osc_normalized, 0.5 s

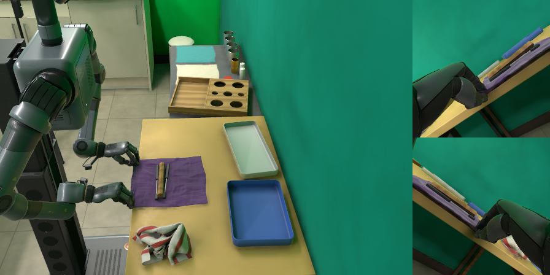R 234 -130 13, 67 -1 -74, 74 0 67, 0, tips 16 37 125, 24 50 125, 6 49 126, -13 48 121. L 240 91 13, 67 1 -75, -75 1 -67, 0, tips 17 -35 123, 24 -49 124, 6 -48 124, -13 -48 121. Base. Camera 425 -1170 1077, 7 80 -60, 100 -8 1

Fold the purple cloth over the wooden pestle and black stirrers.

[0.035, 0.005, 0.065, 0.014, 0.061, 0.000, 1.00, 0.008, 0.042, -0.017, -0.003, -0.027, -0.009, 0.000, -0.015, -0.008, 0.000, 0.000, 0.000, 0.034, -0.004, 0.069, -0.002, 0.055, 0.000, 1.00, 0.000, 0.000, 0.000, 0.000, 0.000, 0.000, 0.000, 0.000, 0.000, 0.000, 0.000, 0.000, 0.000, 0.000, 0.000]
